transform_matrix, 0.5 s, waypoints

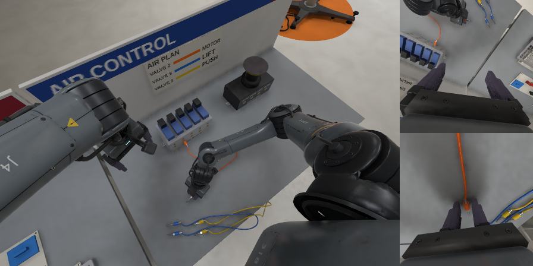R 291 -130 18, 2 30 -95, -100 8 1, 28. L 455 -86 396, 0 0 -100, 0 100 0, 94. Base. Camera 197 -50 896, 26 -35 -90, -80 -59 0
right matrix: -0.082 -0.996 0.019 0.291 -0.951 0.084 0.297 -0.130 -0.297 0.007 -0.955 0.018; gripper: 0.028
left matrix: -1.000 0.001 0.001 0.455 0.001 1.000 0.000 -0.086 -0.001 0.000 -1.000 0.396; gripper: 0.094
base: 0.000 0.000 0.000

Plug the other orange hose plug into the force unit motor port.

right gripper: 0.000
